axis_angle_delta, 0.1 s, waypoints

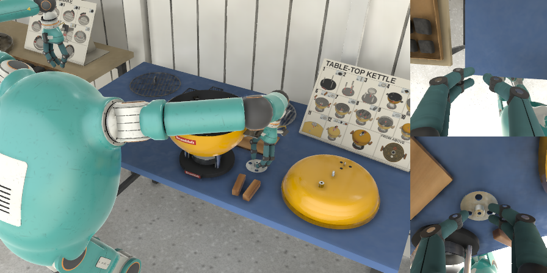R 470 -439 27, -20 15 -97, -57 -82 -1, 35, tips 0 -27 145, 12 25 146, -12 25 146. L 370 368 251, 0 -1 -100, 2 -100 1, 14, tips 0 16 145, 12 -15 146, -12 -15 146. Base. Camera -687 -912 987, 71 42 -57, 51 -86 -1

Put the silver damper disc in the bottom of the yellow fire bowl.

right position: -0.1 0.0 -0.3; rotation: -0.18 -0.95 -0.25 0.1; gripper: 2.9; thumb: 0.0 0.3 0.0; index: 0.0 -0.3 0.0; middle: 0.0 -0.3 0.0
left position: 0.0 0.0 0.0; rotation: -0.13 0.56 0.82 0.5; gripper: 1.4; thumb: 0.0 0.0 0.0; index: 0.0 0.0 0.0; middle: 0.0 0.0 0.0
base: 0.0 0.0 0.0
